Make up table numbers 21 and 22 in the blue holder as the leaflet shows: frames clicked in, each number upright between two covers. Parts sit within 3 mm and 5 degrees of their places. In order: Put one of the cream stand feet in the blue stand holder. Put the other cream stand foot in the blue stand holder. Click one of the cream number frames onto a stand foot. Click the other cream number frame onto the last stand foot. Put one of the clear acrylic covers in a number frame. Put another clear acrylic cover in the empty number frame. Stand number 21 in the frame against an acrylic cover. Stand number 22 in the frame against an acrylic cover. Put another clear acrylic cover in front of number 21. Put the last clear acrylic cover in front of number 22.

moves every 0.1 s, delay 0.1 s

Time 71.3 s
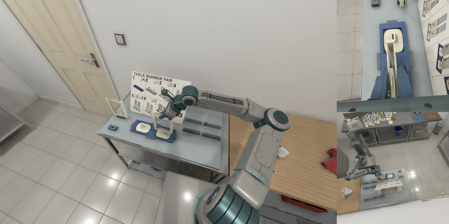C549 R487638364443580517530501595012e604605330

hold
hold
hold
hold
R500503500
R500505500
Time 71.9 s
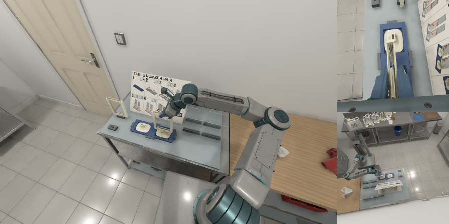C549 R487636364443581516530502595012e604604330

R500505500
R500503500500500500524
hold
hold
hold
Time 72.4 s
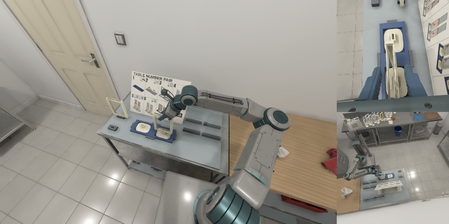C549 R487638364443581516530502595036e604605330

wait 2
R503490499
R506478498500500500504e501491497
R505463498e500483497
R500455500500502500500e494477500
R487453505500506499500
R475455510500511499500
